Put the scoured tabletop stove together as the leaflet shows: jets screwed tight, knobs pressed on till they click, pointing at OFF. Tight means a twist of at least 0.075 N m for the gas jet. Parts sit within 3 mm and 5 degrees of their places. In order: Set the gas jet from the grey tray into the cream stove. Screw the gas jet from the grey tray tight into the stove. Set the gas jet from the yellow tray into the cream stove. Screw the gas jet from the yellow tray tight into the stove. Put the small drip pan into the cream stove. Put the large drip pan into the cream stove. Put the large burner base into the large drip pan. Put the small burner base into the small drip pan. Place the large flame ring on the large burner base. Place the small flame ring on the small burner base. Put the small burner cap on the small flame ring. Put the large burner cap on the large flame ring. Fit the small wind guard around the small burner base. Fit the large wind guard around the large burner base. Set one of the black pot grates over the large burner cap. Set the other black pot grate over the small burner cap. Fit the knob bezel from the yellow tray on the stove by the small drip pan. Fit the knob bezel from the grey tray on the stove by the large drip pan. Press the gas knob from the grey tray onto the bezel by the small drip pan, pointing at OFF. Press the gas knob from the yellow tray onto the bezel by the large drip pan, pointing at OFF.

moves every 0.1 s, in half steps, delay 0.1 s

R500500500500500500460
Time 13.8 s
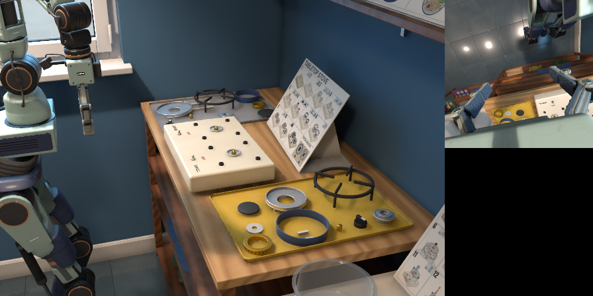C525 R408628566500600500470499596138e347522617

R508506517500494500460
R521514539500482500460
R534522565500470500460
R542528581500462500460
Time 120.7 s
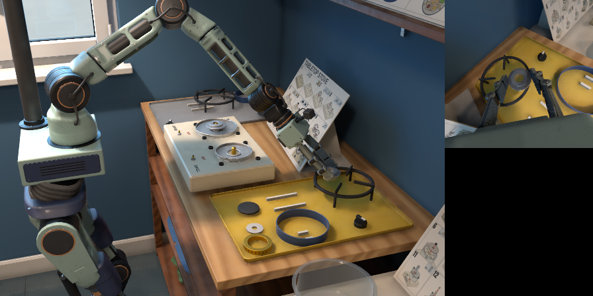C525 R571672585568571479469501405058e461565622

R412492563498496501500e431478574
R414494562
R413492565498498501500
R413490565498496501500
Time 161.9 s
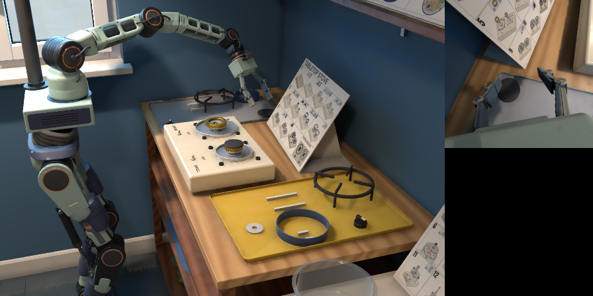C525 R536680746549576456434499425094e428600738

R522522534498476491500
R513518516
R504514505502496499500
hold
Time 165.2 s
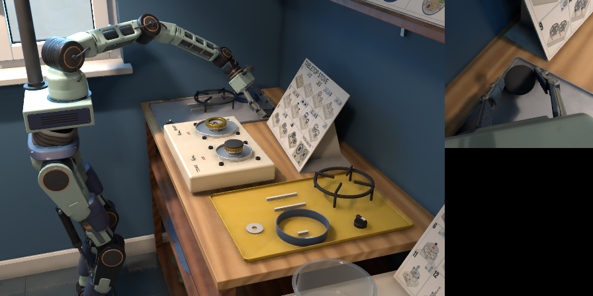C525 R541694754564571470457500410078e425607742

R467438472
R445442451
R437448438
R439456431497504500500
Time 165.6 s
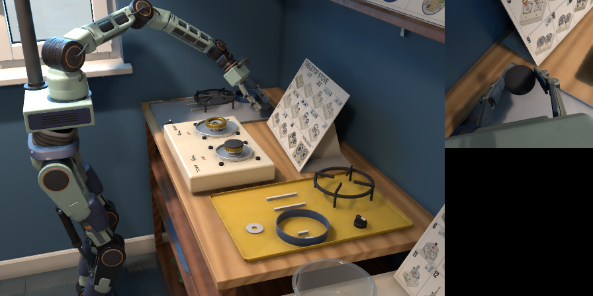C525 R534684748564571471458501409078e416590745

R441462424
R444466424498504501500
R446468420498504501500
R448468416498504501500
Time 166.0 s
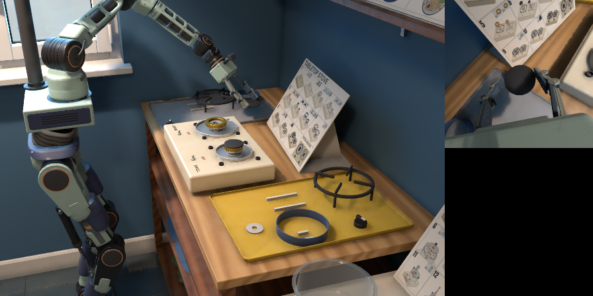C525 R521675732564571470456501410078e405574746

R449470415498504501500
R451470416
R449472418500504500500
R448474416
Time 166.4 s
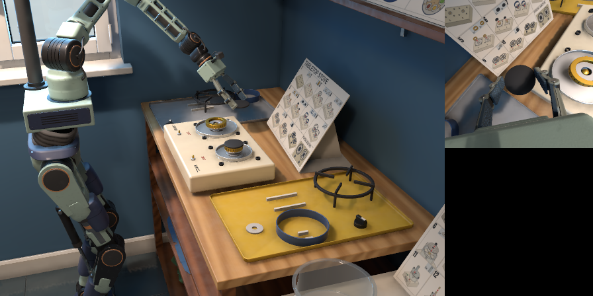C525 R509669714563571469455500411078e398563743

R448482413
R449490415497502500500
R450494419497504500500
R455496428
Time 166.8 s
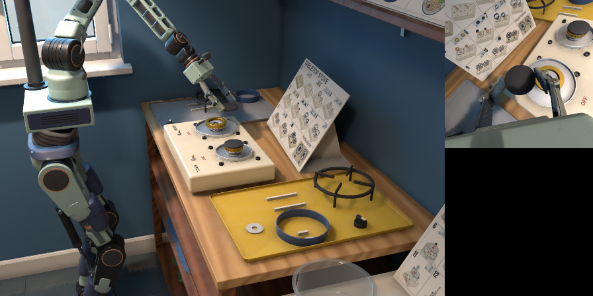C525 R498665695563571468454501411078e392556740

R466500442
R478508464e506500498
R489512483e507504499
R495510494e505508503
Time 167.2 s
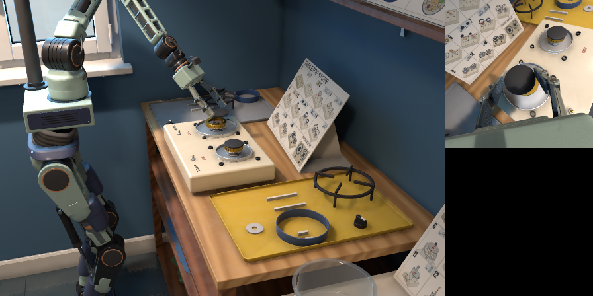C525 R490665683563571467453500412078e392556740

R500504500e503506503
hold
hold
hold
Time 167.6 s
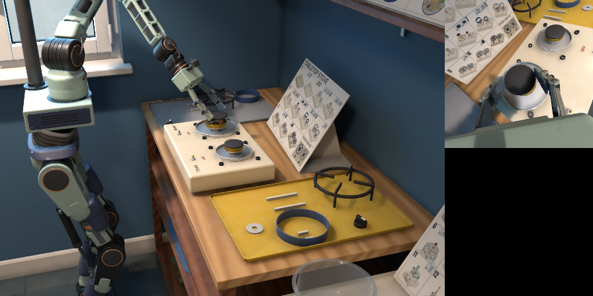C525 R490667682562571466453500412078e392557740

hold
R497508497
R495516494
R496516495
R499512498
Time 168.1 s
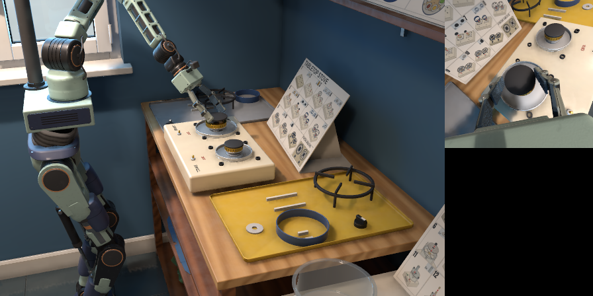C525 R489669681562571467453500412078e393558741

R500512500
R500512500
hold
hold
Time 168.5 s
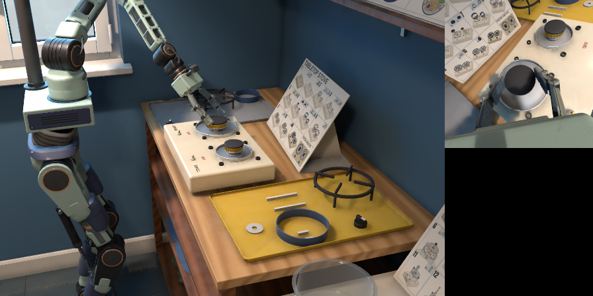C525 R489671681562571466453500412078e394561743

hold
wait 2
R500502500500500500510
hold
hold
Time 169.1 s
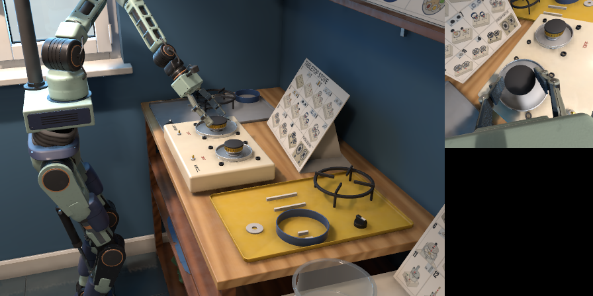C525 R489672681563570467453500412078e395561743

hold
hold
hold
R503474510
R507454525500498500540
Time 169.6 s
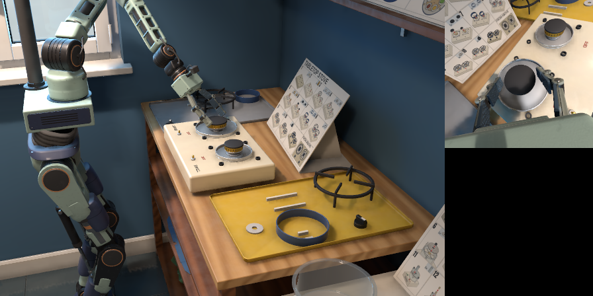C525 R489672681563571467453500412088e395562743

R515462557500492500500
R525484585500486500500
R530498604500484500500
R531504606500486500500
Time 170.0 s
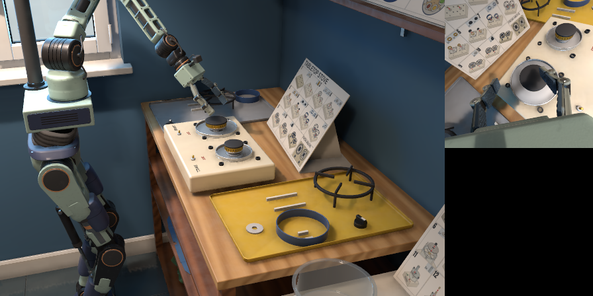C525 R493665693564571471458500409108e389555741

R530510604500484500500
R530514601500482500500
R532516603500482500500
R530516601500482500500
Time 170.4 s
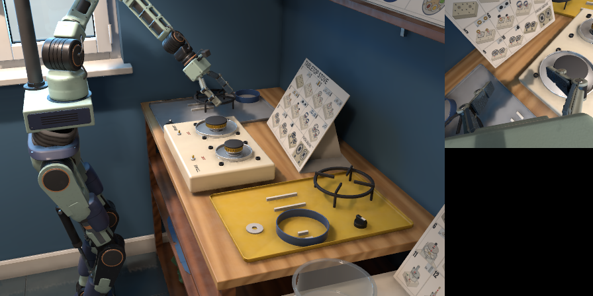C525 R499667716567571478469500405128e388558744

R527518601502482499500
R530518604503482500500
R530520604501482502500
R532518603500482500500
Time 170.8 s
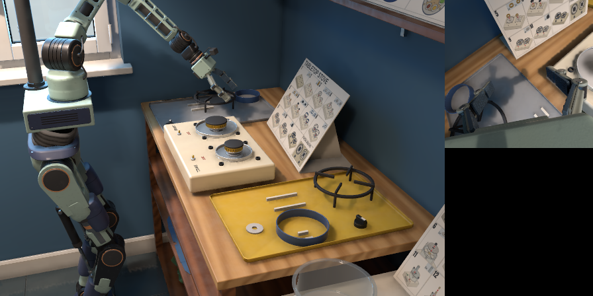C525 R506670739569571487482500402128e391563746

R529518600502484499500
R527518604502482499500
R530520604502482499500
R530518604503482500500
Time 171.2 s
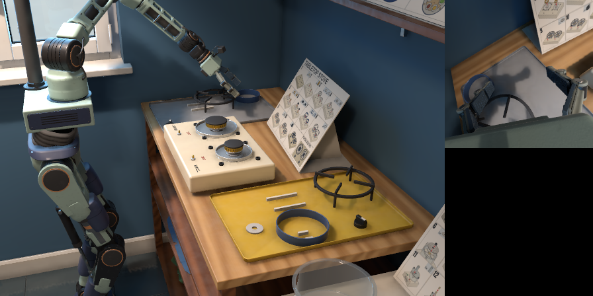C525 R513675761570571495494499400128e397570748

R530518601501482502500e537544504
R529518600500484500500e537550504
R527518597502484499500
R527518588502484499500
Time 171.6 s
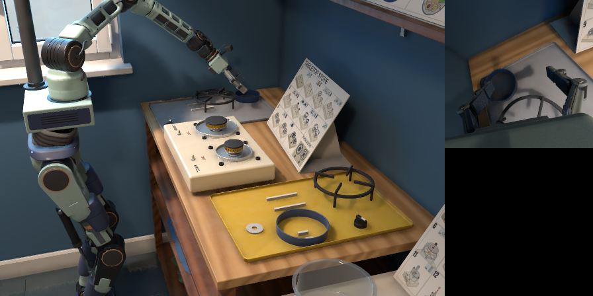C525 R520679784570571504506499400128e406580748

R521520568502486499500
R514520546502492499500
R506516523
R502512506
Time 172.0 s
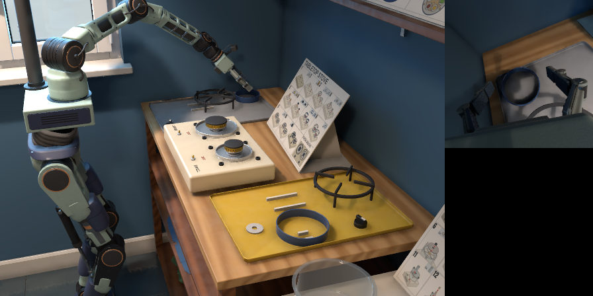C525 R524683800570571510515499401128e413591748

R501506502
hold
R500500500500498500500
R499500498
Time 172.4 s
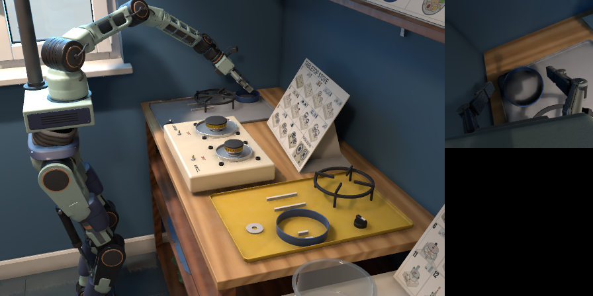C525 R525685801570571511515500401128e414593748

hold
hold
hold
R499518498
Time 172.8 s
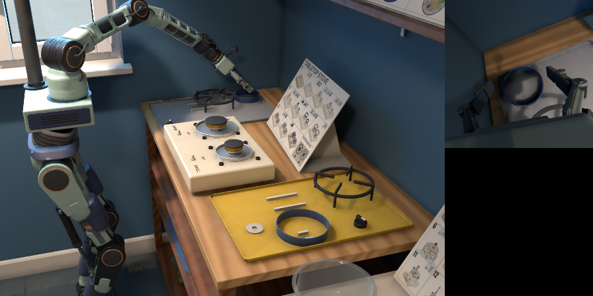C525 R525685801570571511516500401128e413592748

R499534496
R499538496
R500530500
R500522500
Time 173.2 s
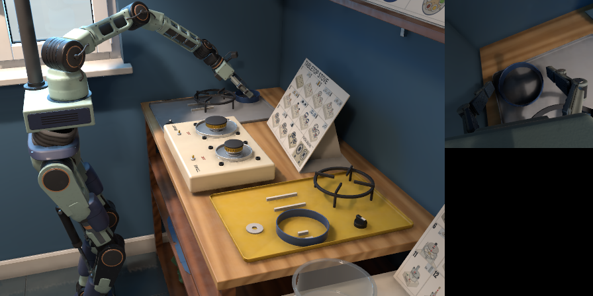C525 R524691800570571511516500401128e414596749

R500512500
hold
hold
hold
hold
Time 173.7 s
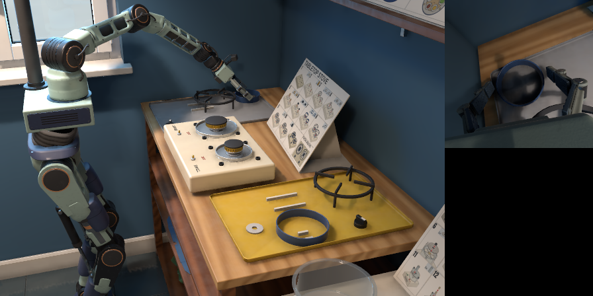C525 R524693800570571511516500401128e414598749

hold
R500502500500500500460
R500502500500500500460
R500500500500500500460
R500498500500500500460
R500500500500500500490
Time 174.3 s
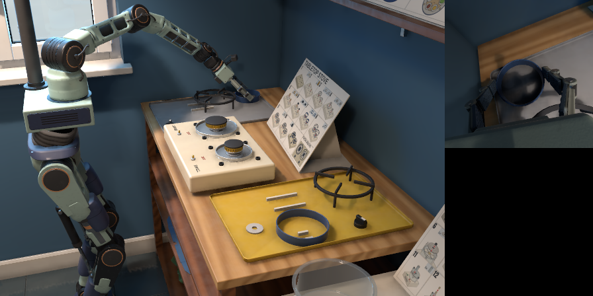C525 R524693800570571511516500401112e414598749

R500500500500500500490
R500500500500500500490
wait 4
R500472500
R499444496
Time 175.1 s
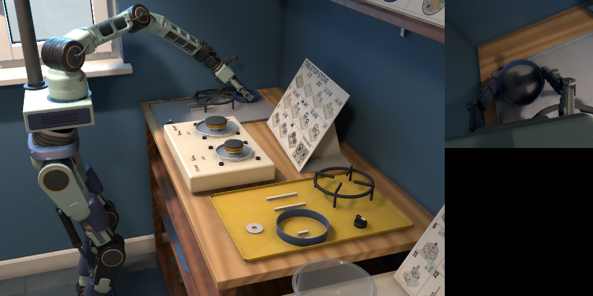C525 R524694800570571511516500401111e414599749

R497422477501502502500
R496420454501504502500
R494442428500506500500
R490468405497510500500
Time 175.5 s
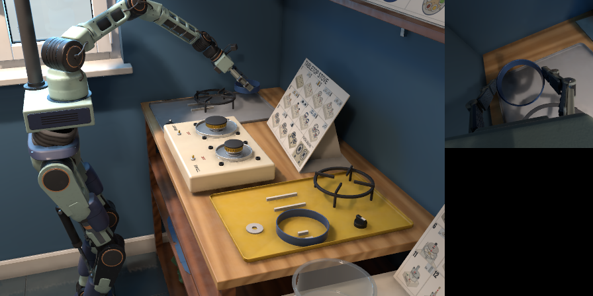C525 R524679795570571511515501401111e412584746

R490484398498510501500
R490484395498510501500
R489484394500512500500
R488484396500512500500
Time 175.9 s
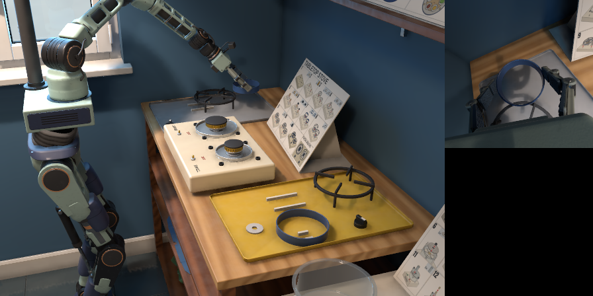C525 R521673773570571506509500400111e406571743

R490484395498512501500
R490486392498510501500
R489486394498510501500
R488484396497510500500
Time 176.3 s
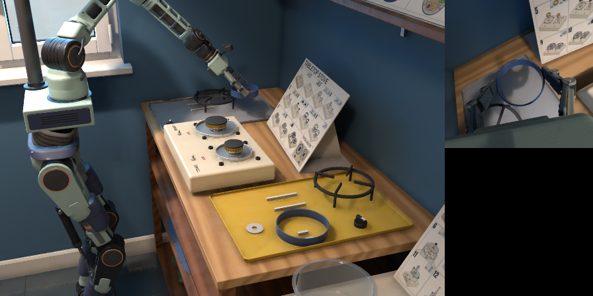C525 R519670750571571501501501400111e403563740

R488484396499510498500
R488486396500510500500
R490484395498512501500e509472470
R490484392498512501500e512472464
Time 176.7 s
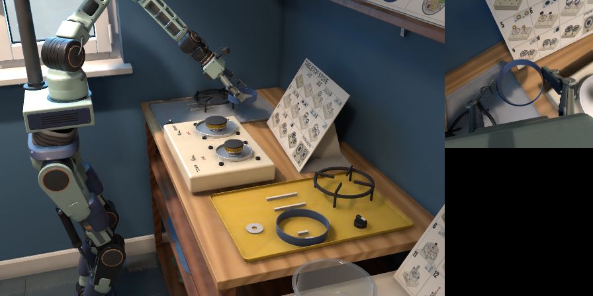C525 R516667727571571496494501400111e402558737

R490486395500512500500e512476467
R489486394500510500500e513478469
R489490394500508500500e519480467
R489494394498508501500
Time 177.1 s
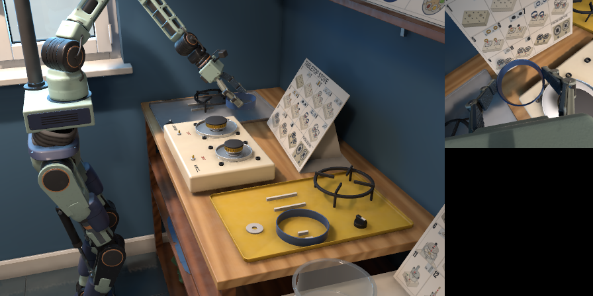C525 R514663703570571490486501401111e405552729

R489498391498510501500
R489500394500512500500
R489500394500512500500
R489500394498510501500
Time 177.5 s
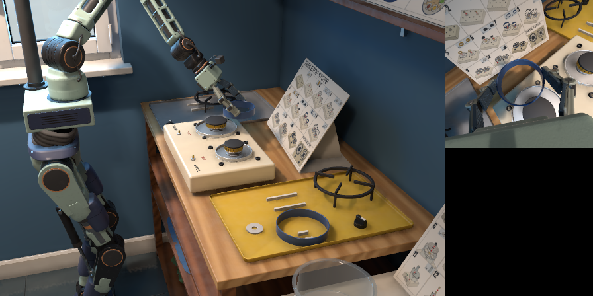C525 R511663680569571485479501402111e410549722

R489498394500510500500
R487500392500512500500
R487500392500510500500
R489502394500510500500
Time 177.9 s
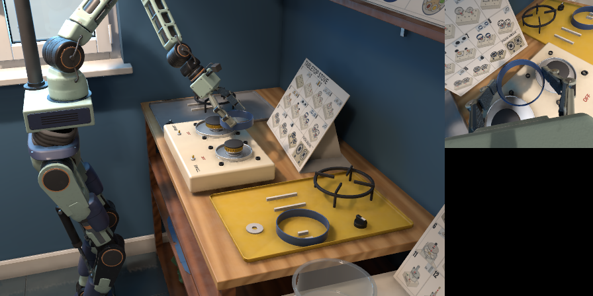C525 R508662656568571480471500404111e417549712

R489508401500510500500
R489518414497508500500
R493530447
R497538477500502500500
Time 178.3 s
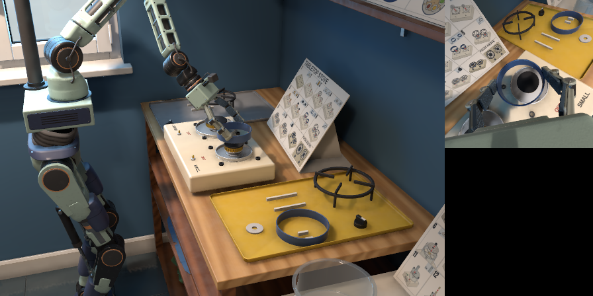C525 R506665635566571475465500406111e426551703

R499530493
R499516498
R498506501
hold
